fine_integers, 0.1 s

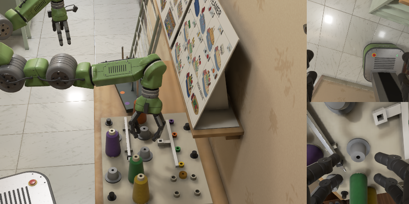R 554 -465 101, -17 -22 -96, 81 -58 -1, 50, tips 18 -33 147, 18 33 147, -18 33 146, -18 -33 146. L 427 309 127, 0 0 -100, 0 -100 0, 126, tips 18 74 147, 18 -74 147, -18 -74 147, -18 74 147. Base. Camera 123 -1537 1144, 31 73 -61, 92 -38 1
55374,-46519,10088,26639,13730,-3925,4977,1842,-3287,14667,1842,3291,14671,-1842,3302,14629,-1842,-3283,14649,42654,30861,12734,-31410,9,11,12610,1842,7399,14658,1842,-7408,14653,-1842,-7408,14653,-1842,7406,14654,0,0,0

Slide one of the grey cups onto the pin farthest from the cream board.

55362,-46708,8422,26414,13705,-4138,4983,1842,-3293,14666,1842,3296,14666,-1842,3309,14623,-1842,-3291,14643,42676,30871,12723,-31416,8,19,12610,1842,7399,14658,1842,-7408,14653,-1842,-7408,14653,-1842,7406,14654,-5,-10,0
